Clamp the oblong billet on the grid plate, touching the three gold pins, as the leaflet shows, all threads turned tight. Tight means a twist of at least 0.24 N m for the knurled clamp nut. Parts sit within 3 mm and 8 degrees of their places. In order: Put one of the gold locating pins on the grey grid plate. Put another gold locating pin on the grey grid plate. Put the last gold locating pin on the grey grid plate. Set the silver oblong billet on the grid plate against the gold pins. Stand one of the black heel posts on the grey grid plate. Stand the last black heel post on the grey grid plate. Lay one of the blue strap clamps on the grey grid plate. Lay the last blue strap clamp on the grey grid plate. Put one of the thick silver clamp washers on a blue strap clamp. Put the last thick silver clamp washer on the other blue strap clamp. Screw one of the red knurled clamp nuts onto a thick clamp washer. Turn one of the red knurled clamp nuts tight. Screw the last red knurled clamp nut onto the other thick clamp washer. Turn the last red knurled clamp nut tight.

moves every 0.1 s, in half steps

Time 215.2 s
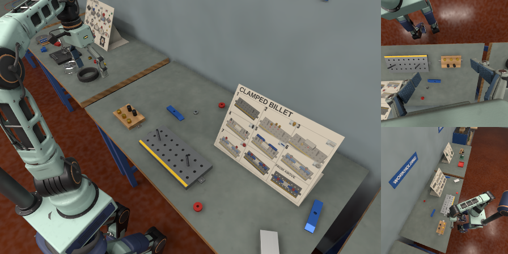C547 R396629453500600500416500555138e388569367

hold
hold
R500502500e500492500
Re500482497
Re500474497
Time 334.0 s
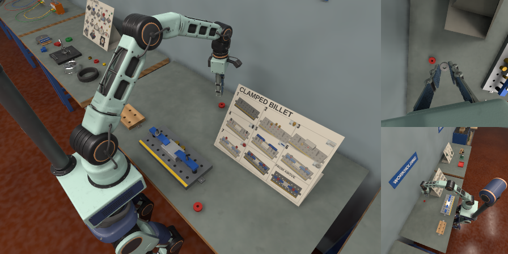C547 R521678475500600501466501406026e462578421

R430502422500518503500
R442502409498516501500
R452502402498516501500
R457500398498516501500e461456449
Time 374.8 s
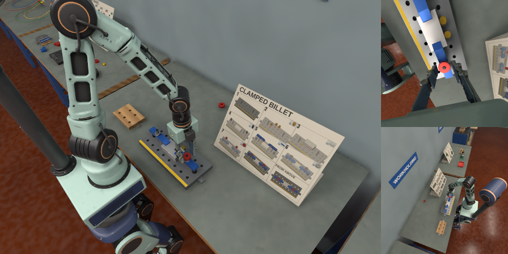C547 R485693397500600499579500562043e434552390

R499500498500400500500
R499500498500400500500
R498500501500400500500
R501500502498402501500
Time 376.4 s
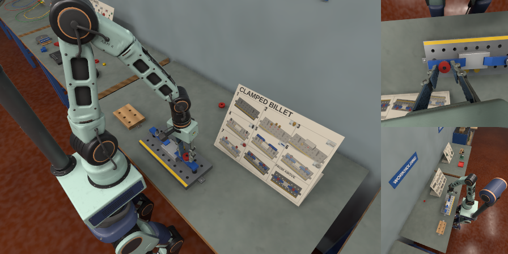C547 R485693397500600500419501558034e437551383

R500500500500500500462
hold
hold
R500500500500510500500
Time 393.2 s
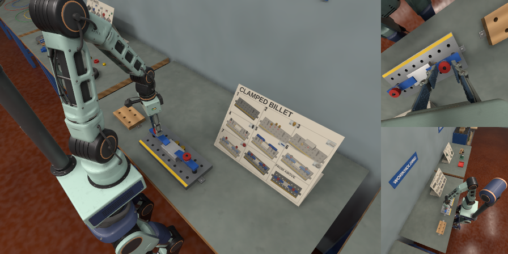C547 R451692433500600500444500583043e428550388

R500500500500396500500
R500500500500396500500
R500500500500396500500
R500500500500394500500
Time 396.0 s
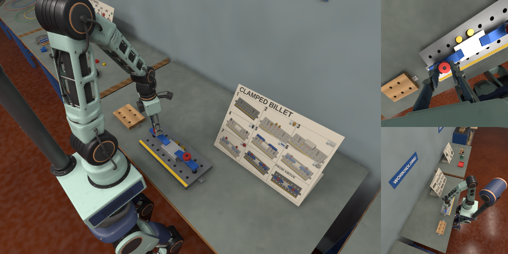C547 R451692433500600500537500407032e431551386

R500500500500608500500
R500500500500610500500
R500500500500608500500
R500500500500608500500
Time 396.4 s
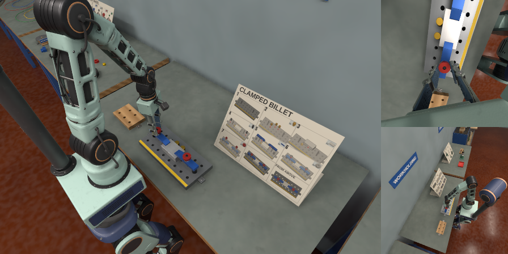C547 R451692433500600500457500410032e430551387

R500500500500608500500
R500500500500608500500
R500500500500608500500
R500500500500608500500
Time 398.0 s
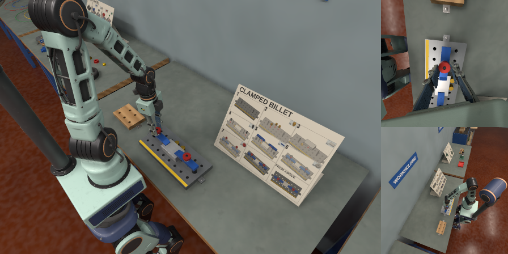C547 R451692433500600500553500585032e426551389

R500500500502608499500
R501500502502608499500
R501500502502608499500
R501500502502608499500
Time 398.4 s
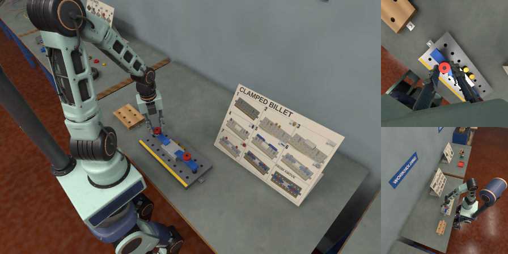C547 R451692433500600500598500520032e425551390

R501500502502600499500
R501500502502562499500
R501500502502522499500
hold
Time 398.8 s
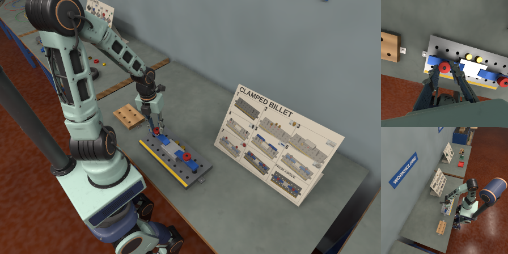C547 R451692433500600500596500472032e424551390

hold
R501500502500498500511
hold
hold
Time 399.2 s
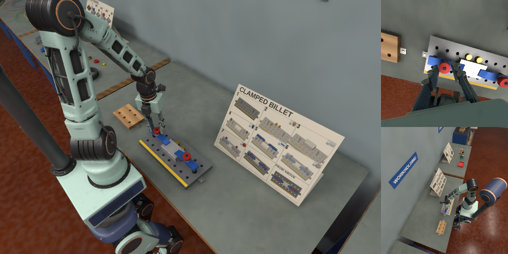C547 R451692433500600500596500472043e424551390

hold
R499500498500492500500
R499500498500456500500
R500500500499416498500
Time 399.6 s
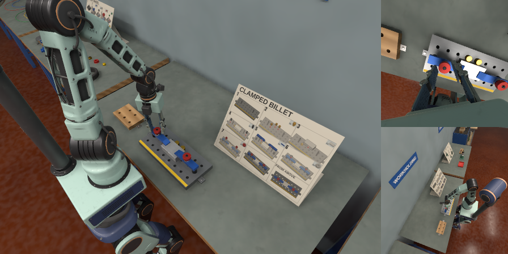C547 R451692433500600500599500486043e424551390

R500500500499396498500
R500500500500392500500
R500500500500394500500
R500500500500394500500
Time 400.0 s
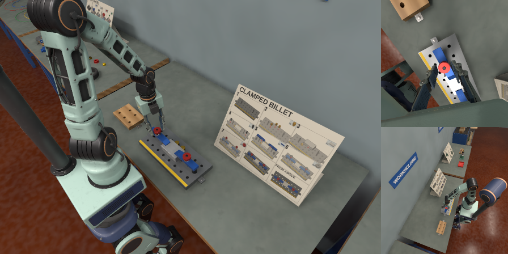C547 R451692433501600501579499561043e426551389

R500500500498392501500
R500500500498392501500
R500500500500392500500
R500500500500394500500
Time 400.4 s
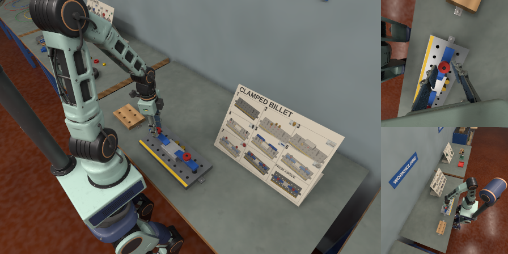C547 R451692433500600500511500599043e427551389

R500500500500392500500
R500500500500390500500
R502500499500392500500
R502500499500394500500
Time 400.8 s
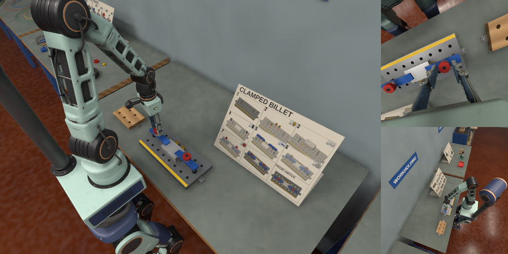C547 R451692433500600501435500576043e428551388

R500500500499392498500
R500500500499392498500
R499500498500392500500
R500500500500394500500
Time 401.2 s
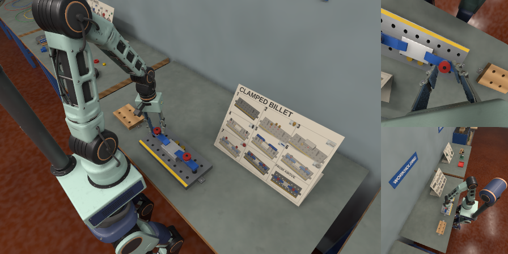C547 R451692433500600501400500505043e430551387

R500500500500392500500
R498500501500394500500e500500503
R500500500499392498500
R500500500499392498500
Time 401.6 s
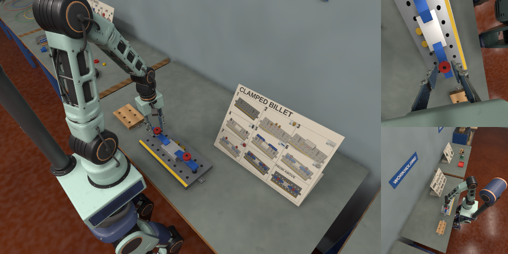C547 R451692433501600501428501430043e430550387

R500500500500392500500
R500500500500392500500
R500500500500392500500
R500500500500392500500
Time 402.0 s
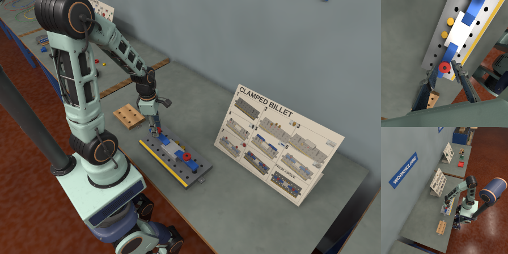C547 R451692433500600501501501400043e431550386

R500500500500392500500
R500500500499400498500
R500500500499438498500
R500500500500478500500
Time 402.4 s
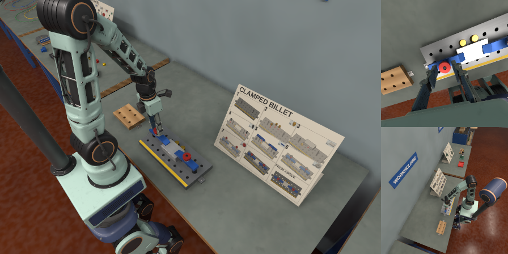C547 R451692433501600500563500423043e433551386

hold
R500500500500502500460
R500500500500502500460
R500500500500500500460
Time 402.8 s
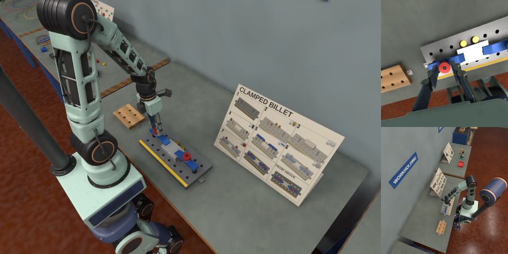C547 R451692433501600500564500423039e433551386

R500500500500500500466
hold
hold
R500500500500508500500
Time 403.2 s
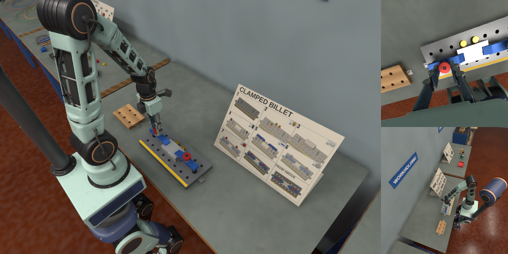C547 R451692433501600500564500423032e433551386

R500500500500546500500
R500500500500586500500
R500500500500602500500
R500500500500608500500
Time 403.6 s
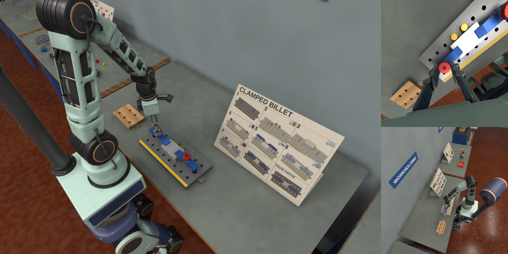C547 R451692433500600500517500401032e432551387

R500500500500610500500
R500500500502608499500
R500500500502608499500
R500500500500608500500
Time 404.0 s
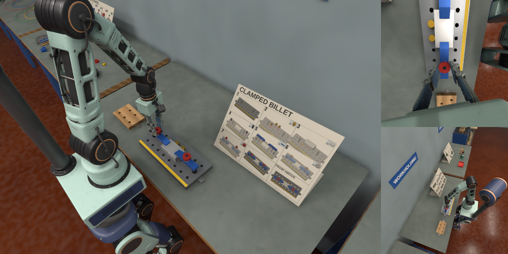C547 R451693433500600500439500421032e431551387

R500500500502606499500
R500500500502608499500
R500500500502608499500
R500500500502608499500
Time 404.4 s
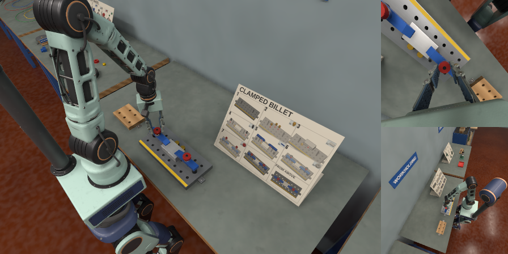C547 R451693433500600500401500490032e429551388

R500500500502608499500
R500500500500608500500
R500500500500608500500
R500500500500608500500
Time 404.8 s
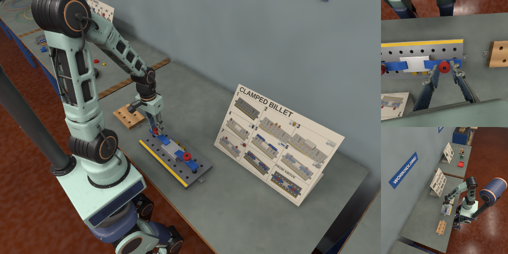C547 R451693433500600500424500565032e428551388

R500500500500608500500
R500500500500608500500
R500500500500608500500
R500500500500608500500
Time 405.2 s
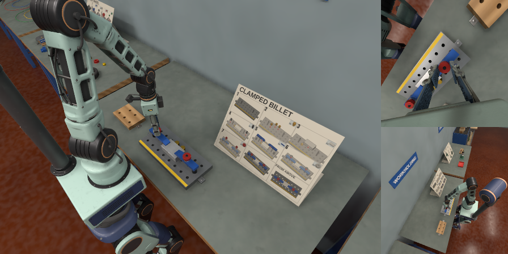C547 R451693433500600500495500600032e427551389

R500500500502608499500
R500500500502608499500
R500500500500606500500
R500500500500608500500
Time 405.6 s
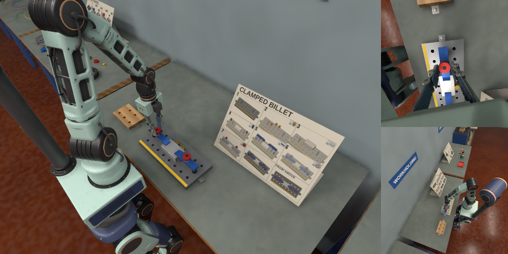C547 R451693433500600500569500572032e426551390

R500500500502610499500
R500500500502610499500
R500500500502606499500
R500500500502600499500
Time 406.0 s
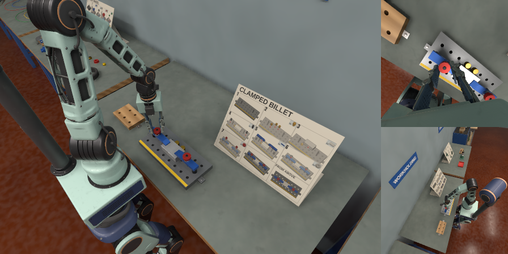C547 R451693433500600500600500509032e424551390

R500500500500564500500
hold
hold
hold
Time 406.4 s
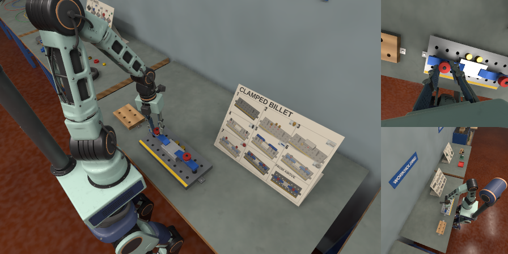C547 R451693433500600500596500471032e424551391

R500500500500500500511
hold
hold
hold
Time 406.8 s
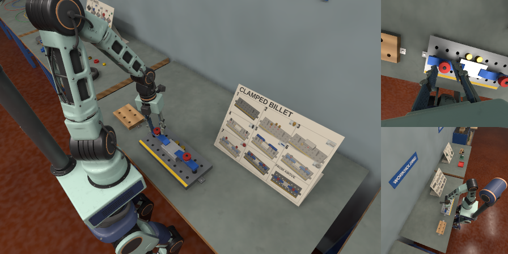C547 R451693433500600500596500471044e424551391

R500500500500476500500
R500500500500432500500
R500500500500402500500
R500500500500392500500
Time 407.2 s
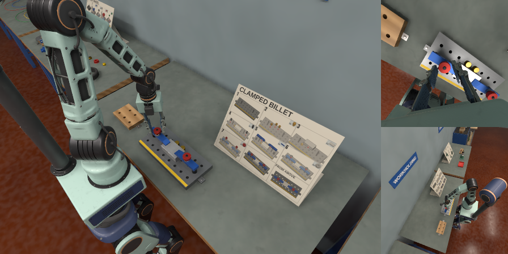C547 R451693433500600500599500514044e425551390

R500500500500392500500
R500500500499392498500
R500500500499392498500
R500500500500394500500
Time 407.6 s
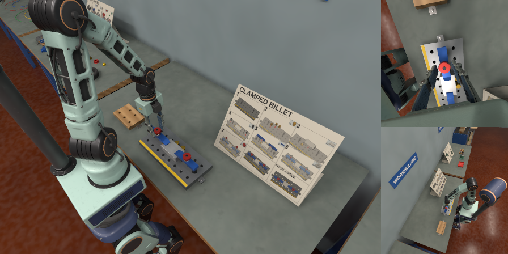C547 R451693433501600500566499575044e426551389

R500500500500392500500
R500500500500392500500
R500500500498392501500
R500500500498394501500
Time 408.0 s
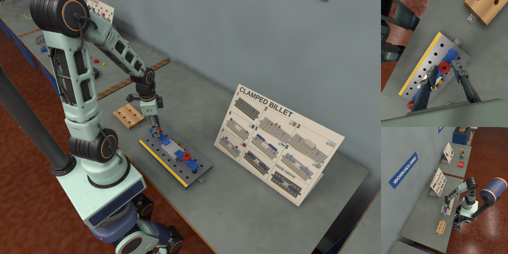C547 R451693433501600500481500598044e428551389

R500500500500392500500
R500500500500394500500e499500498
R500500500500392500500
R500500500500392500500
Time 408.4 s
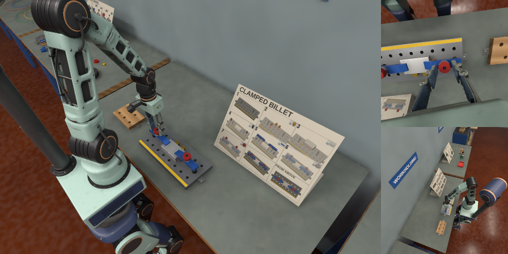C547 R451693433500600501415500553044e428551388

R500500500499392498500
R500500500499392498500
R500500500500394500500
R500500500500394500500
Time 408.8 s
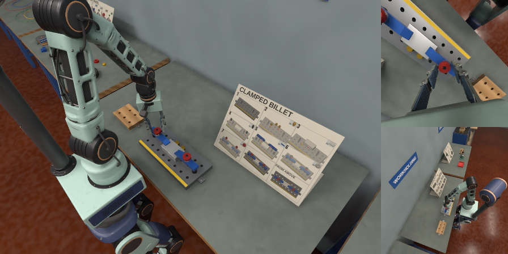C547 R451693433500600500403501476044e430551388

R500500500500392500500
R500500500500390500500
R500500500500392500500
R500500500499392498500
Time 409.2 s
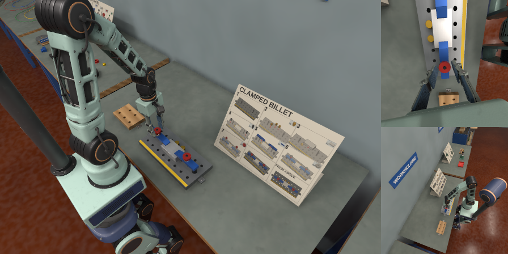C547 R451693433500600501452501413044e431551387

R500500500499392498500
R500500500500392500500
R500500500500394500500
R500500500500392500500
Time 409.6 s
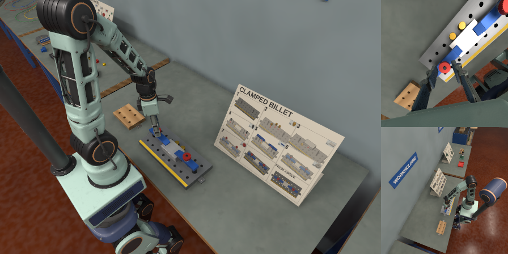C547 R451693433500600500520500402044e432551386

R500500500500416500500
R500500500500458500500
hold
R500500500
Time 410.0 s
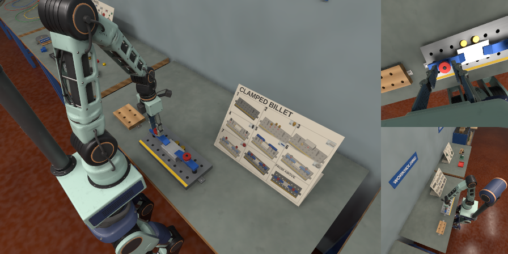C547 R451693433500600500564500423044e433551386

R500500500500502500460
R500500500500502500460
R500500500500500500460
hold
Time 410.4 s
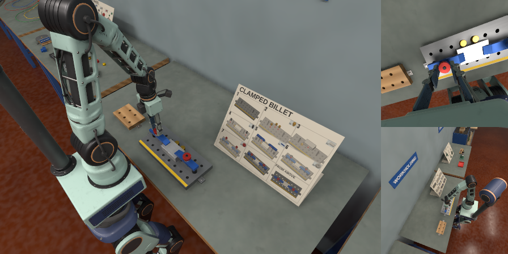C547 R451693433500600500563500423033e433551386

hold
hold
R500500500500524500500
R500500500500568500500
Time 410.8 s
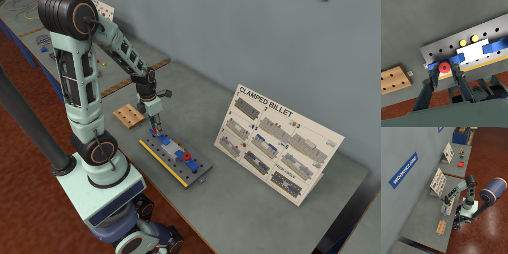C547 R451693433500600500558500419033e433551386

R500500500500598500500
R500500500500606500500
R500500500500608500500
R500500500500608500500
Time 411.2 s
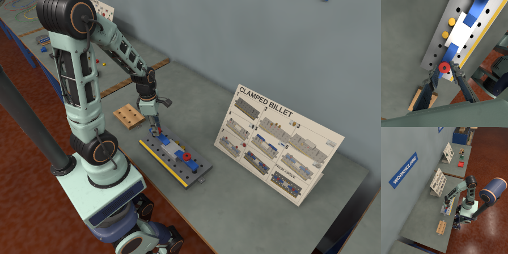C547 R451693433500600500484500401033e432551387

R500500500502606499500
R500500500502608499500
R500500500502608499500
R500500500502608499500
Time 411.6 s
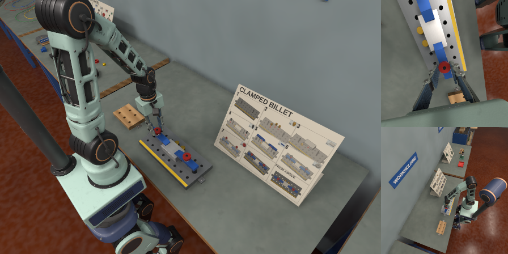C547 R451693433500600500418500443033e431551388

R500500500502610499500
R500500500502608499500
R500500500502606499500
R500500500502606499500
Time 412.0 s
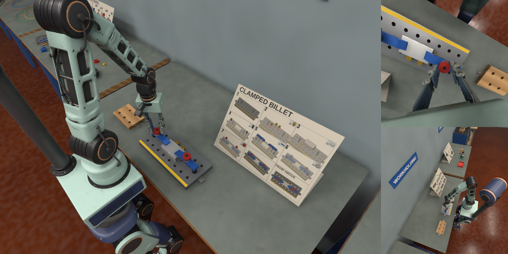C547 R451693433500600500402500521033e429551388

R500500500500608500500
R500500500500608500500
R500500500500608500500
R500500500500608500500
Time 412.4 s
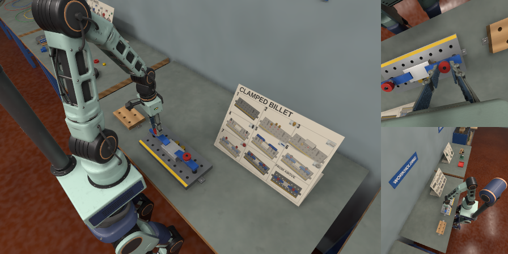C547 R451693433500600500447500585033e428551389

R500500500500610500500
R500500500500608500500
R500500500500608500500
R500500500500608500500
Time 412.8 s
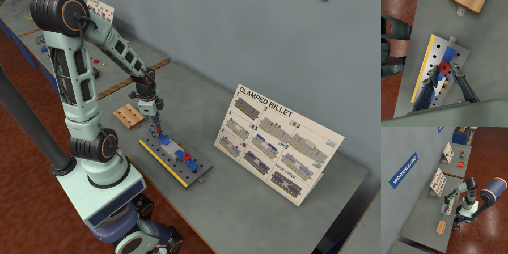C547 R451693433500600500526500597033e427551389

R500500500500610500500
R500500500502608499500e485500506
R500500500502608499500
R500500500502608499500
